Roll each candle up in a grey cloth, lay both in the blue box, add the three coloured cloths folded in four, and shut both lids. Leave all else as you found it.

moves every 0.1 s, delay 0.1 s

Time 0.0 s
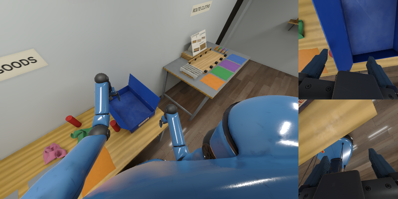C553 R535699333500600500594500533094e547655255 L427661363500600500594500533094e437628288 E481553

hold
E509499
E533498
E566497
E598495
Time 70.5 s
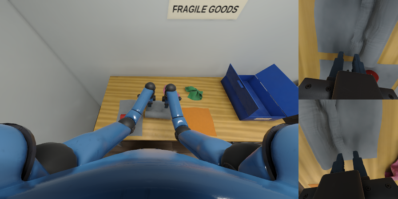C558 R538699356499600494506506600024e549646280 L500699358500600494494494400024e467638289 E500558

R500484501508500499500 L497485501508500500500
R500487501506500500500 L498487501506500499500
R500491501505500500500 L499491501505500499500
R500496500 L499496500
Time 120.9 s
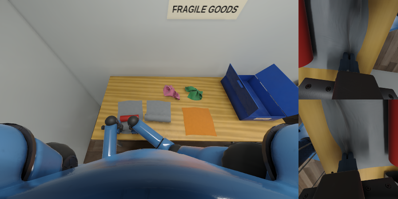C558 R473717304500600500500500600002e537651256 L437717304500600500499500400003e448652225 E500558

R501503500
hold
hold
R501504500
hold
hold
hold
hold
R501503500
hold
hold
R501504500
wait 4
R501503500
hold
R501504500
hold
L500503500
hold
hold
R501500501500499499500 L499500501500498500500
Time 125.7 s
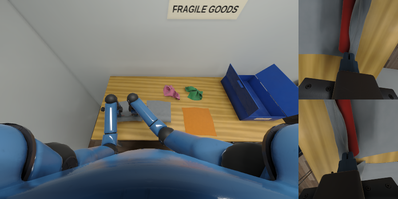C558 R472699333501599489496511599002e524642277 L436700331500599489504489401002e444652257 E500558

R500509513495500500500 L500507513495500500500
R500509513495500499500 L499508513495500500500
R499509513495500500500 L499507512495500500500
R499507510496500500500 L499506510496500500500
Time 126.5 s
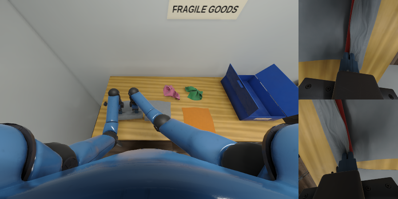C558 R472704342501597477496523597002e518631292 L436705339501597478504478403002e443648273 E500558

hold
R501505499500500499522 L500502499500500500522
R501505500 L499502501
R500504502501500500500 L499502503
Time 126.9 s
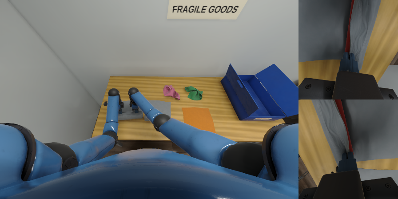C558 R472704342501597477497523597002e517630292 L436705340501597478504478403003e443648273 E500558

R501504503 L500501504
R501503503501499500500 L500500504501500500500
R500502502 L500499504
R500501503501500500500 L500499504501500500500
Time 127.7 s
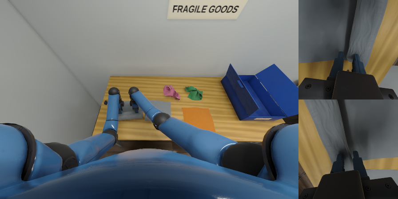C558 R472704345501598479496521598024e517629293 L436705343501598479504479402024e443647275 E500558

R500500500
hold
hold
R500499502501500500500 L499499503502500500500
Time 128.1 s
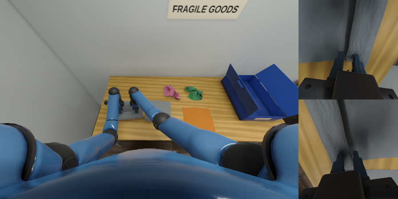C558 R472704345501598479496521598024e517629294 L436705343501598479504479402024e443647275 E500558

R500498506502500500500 L499498506503500500500
R500496510504500501500 L500496509504500500500
R499494511505500501500 L500495511505500500500
R500493510506500500500 L500493510506500500500
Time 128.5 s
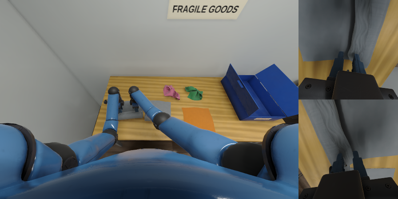C558 R472703348501599483496517599024e517629294 L436703346501599484504484401024e443647276 E500558

R501491508506500500500 L500491507506500501500
R502489504506500501500 L500489505507500501500
R502487501507500501500 L500488503507500500500
R503487500508500500500 L500487501507500500500
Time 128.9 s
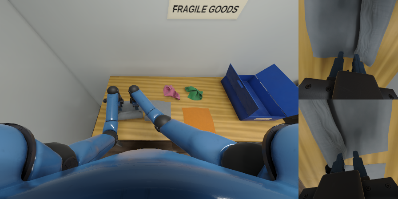C558 R472699351500600493496507600024e519631291 L436699349500600493504493400024e443648274 E500558

R503487500507500500500 L500487501507500500500
R503487500507500500500 L501487502507500500500
R503487501507500500500 L501487502507500500500
R503489501505500500500 L500489501506500500500
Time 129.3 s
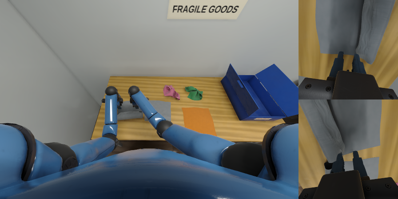C558 R474693351500600504496496600024e522637285 L436693350500600504504504400024e443649270 E500558

R502492500504500500500 L500493500504500500500
L500496501
R500499500
hold
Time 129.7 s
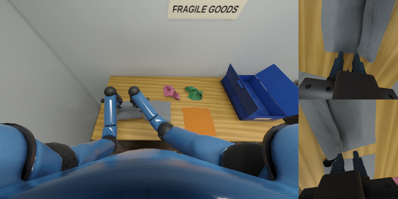C558 R474690351500600509496491599024e523639283 L436691350500600509504509401024e443650267 E500558

hold
hold
R500495499e500495500 L500495499e500495500
R500487499e500488500 L500487499e500488500
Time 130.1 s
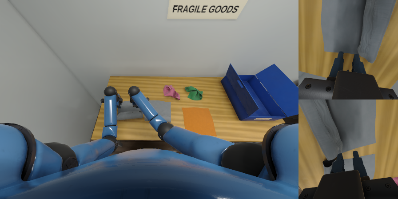C558 R474690351500600509496491600024e523639282 L436691350500600509504509400024e444650267 E500558

R500481500e500482500 L500481500e500482500
R500481500e500480500 L500481500e500480500
R500486500e500484500 L501486500e500484499
R500493500e500492500 L501494500e500492499
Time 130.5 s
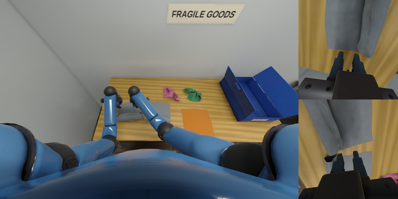C558 R474690351500600509496491599024e523640283 L436691350500600509504509401024e443651267 E500558

L500498500
R500500500
hold
hold
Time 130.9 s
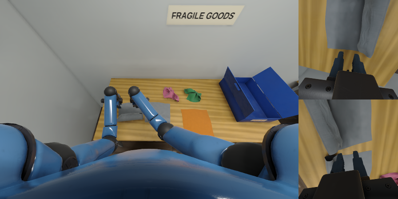C558 R474691351500600509496491600024e523639282 L436691350500600509504509400024e444650267 E500558

R506500496501501500540 L503501497502500500540
R512501493502501500540 L506503494503499501540
R517503490503501500540 L509505490504499501540
R521503488503502500540 L511505489505499500540
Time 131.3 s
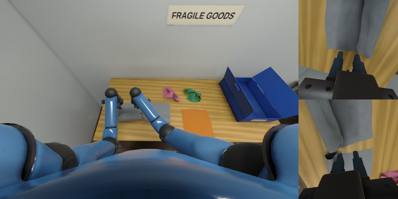C558 R478691349500599511497489599024e526641280 L438692348499599512505512401034e444651264 E500558

R523503487504502500540 L512506489505499500540
R523503487504502500540 L512506489506499500533
R523504488504502500529 L512506489506499501500
R522504488503502500500 L511506489506499501500
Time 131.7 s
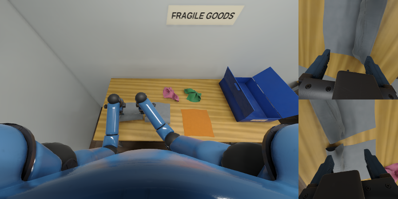C558 R487693344500599517500483599081e533647271 L443695344499598520506520402088e445653255 E500558

R522503487503502500500 L511506489506499500500
R523503487504502500500 L512506489505499500500
R523504487504502499500 L512506489505499500500
R522504488504502499500 L511506490506499500500
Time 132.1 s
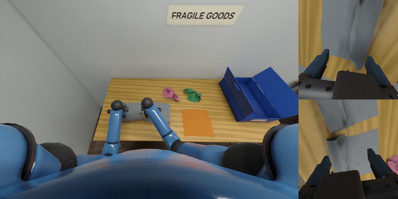C558 R497694338500598522503478597088e541651261 L448697339497596528508528404088e446653244 E500558

R521506488505502500500 L510507490506499500500
R520509488506501500500 L509507491506499501500
R519512489508501499500 L508508493507499501500
R518513489510501499500 L507509494507500500500
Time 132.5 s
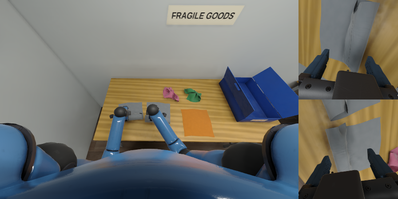C558 R507698333501595530505470595088e549653251 L452700335496593537509537408088e445653235 E500558

R517513489510501499500 L507510494507500500500
R517514489510501499500 L507510494507500501500
R516514490510501500500 L506510495506500501500
R515514492509501500500 L505511497506499500500
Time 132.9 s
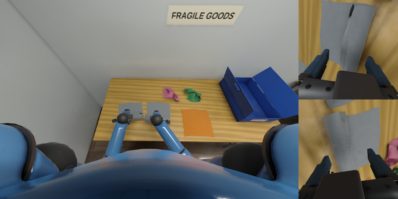C558 R514704328503590544506455589088e557653238 L455705333495588547509547412088e443652227 E500558

R511517498506501500500 L504514502504500500500
R507520505503501499500 L502518507502500500500
R504522511 L499521511501500500500
R501522513500500500500 L498522513
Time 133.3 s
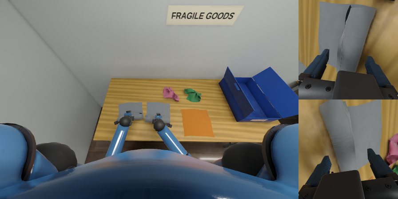C558 R518712329504586551507449585088e561653233 L456712334494586551509552415088e442652226 E500558

R500517510 L499518510
R501511506 L500511507
R501505503 L500505502
R500501500
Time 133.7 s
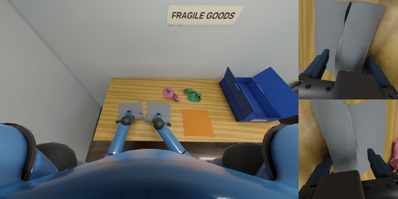C558 R519719332504586551507449586088e559653235 L456719338494586551509552415088e444653230 E500558

hold
hold
R499501499500500500490 L500501499500500500490
R498503497500500500480 L500502498500500500480
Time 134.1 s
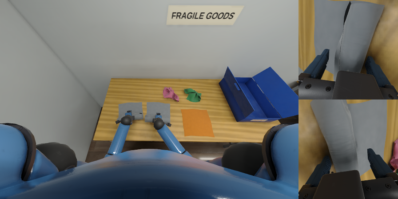C558 R519719332504586551507449585088e559653236 L456719338495586551509552415088e444653231 E500558

R499504496 L500503496
R499505495500500500500 L500504495
R499505495 L500502497
hold
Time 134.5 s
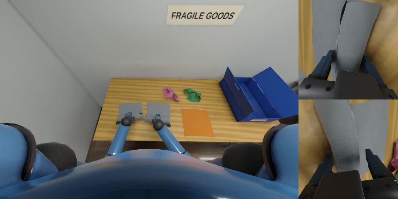C558 R518720331504586551507448585073e559653236 L456720336494586551509552415068e443653230 E500558

hold
R500500500500500500479 L500500500500500500479
hold
hold
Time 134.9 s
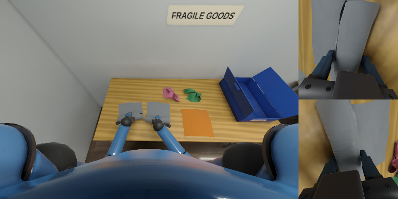C558 R518720331504586551507448585055e559653235 L456720336495586551509552415068e443652229 E500558

hold
hold
hold
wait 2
R501499499492500501500 L500499499492500499500
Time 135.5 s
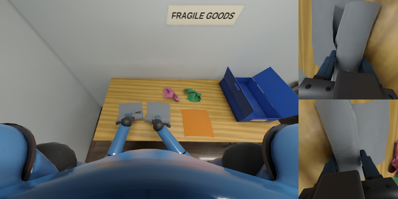C558 R518720331504586552507448585055e559653235 L456720336494586552509552415056e443652229 E500558

R502499498485500501500 L501498498484500498500
R501499499482500502500 L501498499482500498500
R500499500482500502500 L500498500483500499500
R500499499482500501500 L500498500483500498500
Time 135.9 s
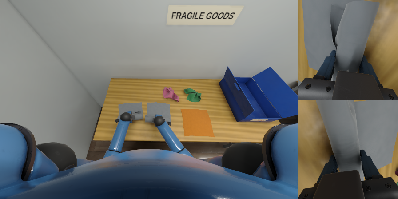C558 R519720330503594535507465593055e556653240 L456720335496594535510535407056e445653237 E500558

R500499498483500501500 L500498499482500498500
R500499498483500502500 L500498498482500498500
R500499498482500502500 L500498498483500498500
R500499499482501501500 L501498498483500498500
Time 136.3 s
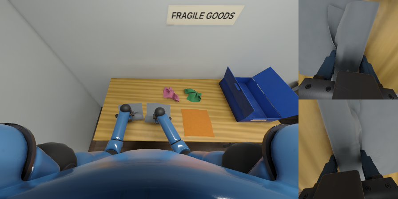C558 R519720329500600509507491599055e550653251 L456720335499600508510508401056e447653251 E500558

R500499499483501501500 L501498499483500499500
R500499498483500501500 L500498499483500499500
R500499498482500501500 L500498499482500498500
R499499498482500502500 L500498499482500498500
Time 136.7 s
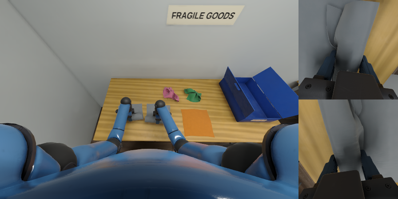C558 R519720329499598482508518598055e546651264 L456720334502598482510482402056e448650266 E500558

R500500499483500502500 L500499499483500498500
R500500499483500501500 L500500499483500498500
R500501498484500501500 L500500499484500499500
R500501498490500501500 L500499499490500500500
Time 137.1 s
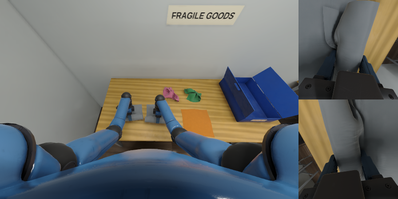C558 R519720329497590457507543590055e543645280 L456720334505590456509456411056e449644283 E500558

hold
hold
hold
R500501498500500500500
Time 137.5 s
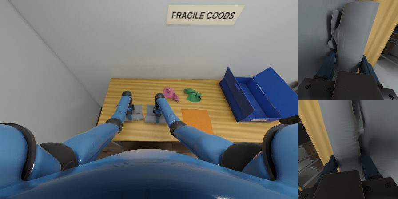C558 R519720329496586449507552585055e541642286 L456720334505586449509448415056e449640289 E500558

L500499500
hold
hold
hold
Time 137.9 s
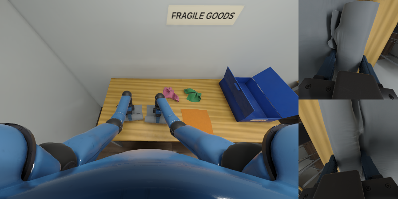C558 R519720328496586448507552585055e541642286 L456720334505586449509449415056e449640289 E500558

R500501498500500500512 L500499499500500500511
R500501497 L500499498
R499500497
R499500498502500500500 L500498499501500500500
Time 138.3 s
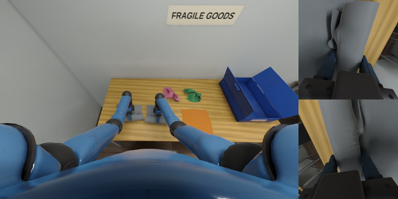C558 R519720328496585448507552585055e541642286 L456720333505586449509449415056e449641289 E500558

R500500499508500500500 L500499500507500500500
R501501501514500499500 L500501501514500501500
R500501501517500498500 L500501501517500502500
R500500501518500498500 L500500500518500502500
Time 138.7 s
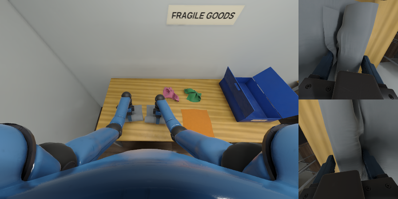C558 R518720328497591458507542590067e543646278 L456720334505591458509458410067e449645281 E500558

R500500501518500499500 L500500501518500502500
R500500502518500499500 L500500501517500502500
R500500502518500499500 L500501502517500502500
R500500502517500499500 L500501502518500502500
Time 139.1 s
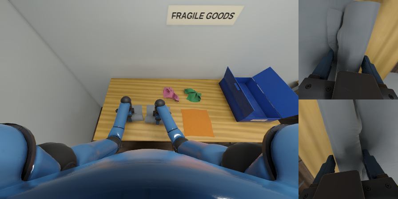C558 R518720329499599484508516598067e546651264 L456720335502599484510484402067e448651265 E500558

R501500501517500498500 L499500501518500502500
R500500501518500498500 L500500500517500501500
R500500501518500499500 L500500501518500501500
R500499501518500499500 L500500502518500502500
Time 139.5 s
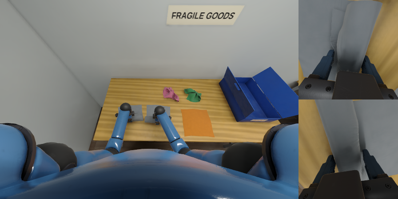C558 R518720329501599511508489599067e551653250 L456720335499599510510511401067e447653250 E500558

R500499501518500499500 L500500501518500502500
R500500501517500499500 L500500501518500502500
R500500501517500498500 L499500501517500502500
R500500501517500498500 L500500501516500502500
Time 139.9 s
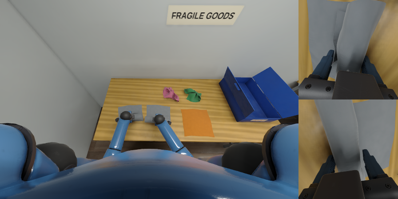C558 R518720330503593537508463593067e556653239 L456720335496593537510537408067e445653236 E500558

R500500501511500499500 L500501501511500501500
R500501500
hold
hold
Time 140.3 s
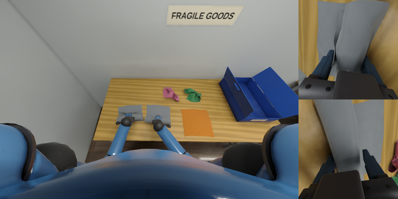C558 R518720331504586552507448585067e559653235 L456720336494586551509552415067e443652230 E500558

hold
hold
hold
hold
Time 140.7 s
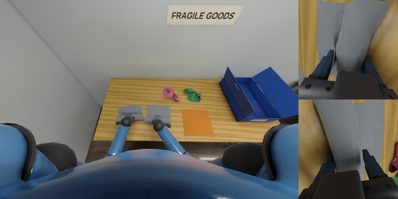C558 R518720330504586551507449586067e559653235 L456720336494586551509551415067e443652230 E500558

R500499501500500501491 L500500500500501500491
R500499502500500501480 L500500500500501500490
L500500500500500500490
hold
hold
